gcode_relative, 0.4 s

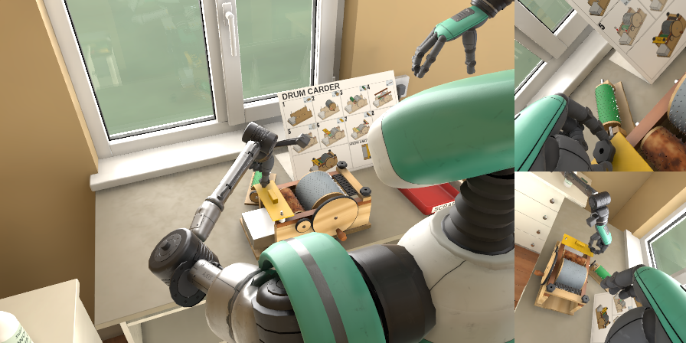R 477 -336 1280, -1 1 -100, 28 96 1, 96, tips 15 -12 123, 21 106 124, 4 106 125, -13 107 122, -28 104 102. L 603 70 995, 0 1 -100, -97 26 0, 10, tips 10 -30 124, 20 -66 126, 7 -44 69, -10 -42 62, -22 -40 56. Base. Camera -216 330 1655, 77 -23 -59, -32 -95 -5

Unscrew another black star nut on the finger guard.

T2 G91 G1 X0.0 Y0.0 Z0.0 A0.0 B0.0 C0.0 S13.6
T2 M100 (thumb) -0.7 13.1 2.7
T2 M100 (index) -3.5 -13.0 2.9
